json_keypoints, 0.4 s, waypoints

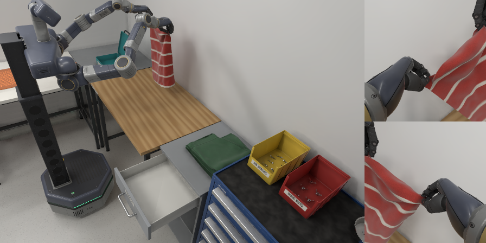R 716 -112 1304, 52 15 -84, 81 24 54, 0, tips 15 47 121, 22 59 126, 4 56 125, -12 51 122, -28 53 109. L 717 126 1298, 52 -13 -84, -81 22 -54, 0, tips 17 -47 122, 23 -59 127, 4 -55 125, -12 -49 122, -28 -51 109. Base. Camera -90 -1440 1857, 46 62 -63, 83 -55 8
{"right": {"points": [654.0, -130.1, 1405.5, 707.8, -114.7, 1298.8, 724.0, -109.9, 1309.6], "thumb": [15.3, 47.4, 120.9], "index": [22.2, 59.2, 125.9], "middle": [3.9, 56.2, 125.0], "ring": [-12.4, 50.8, 121.8], "little": [-28.0, 52.7, 109.0]}, "left": {"points": [654.5, 142.2, 1398.9, 709.0, 128.5, 1292.4, 725.3, 124.2, 1303.2], "thumb": [16.7, -46.6, 121.5], "index": [23.2, -59.2, 126.8], "middle": [3.9, -54.7, 125.1], "ring": [-12.5, -49.2, 121.7], "little": [-27.7, -51.3, 109.4]}, "base": [0.0, 0.0, 0.000]}

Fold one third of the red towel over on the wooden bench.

{"right": {"points": [664.6, -132.2, 1417.9, 721.4, -117.0, 1312.8, 737.4, -112.6, 1324.0], "thumb": [20.6, 76.7, 102.8], "index": [20.1, 35.6, 115.4], "middle": [4.8, 44.9, 119.6], "ring": [-12.4, 50.7, 121.8], "little": [-27.9, 52.6, 109.0]}, "left": {"points": [665.0, 141.2, 1410.7, 721.8, 126.6, 1305.5, 737.8, 122.4, 1316.7], "thumb": [20.5, -77.1, 102.5], "index": [19.0, -32.7, 114.5], "middle": [5.0, -43.6, 118.9], "ring": [-12.5, -49.1, 121.7], "little": [-27.6, -51.7, 109.4]}, "base": [0.0, 0.1, 0.000]}
